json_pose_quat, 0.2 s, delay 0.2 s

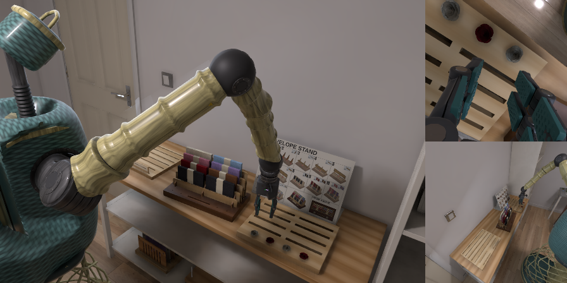R 719 -392 925, 3 1 -100, -52 86 -1, 44. Base. Camera -136 -992 1744, 61 65 -45, 74 -67 3
{"arm": {"position": [0.719, -0.392, 0.925], "rotation": [0.014, -0.269, 0.963, 0.000], "gripper": 0.044}, "base": [0.000, 0.000, 0.000]}

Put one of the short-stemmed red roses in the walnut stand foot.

{"arm": {"position": [0.700, -0.443, 0.885], "rotation": [0.014, -0.142, 0.990, 0.000], "gripper": 0.048}}
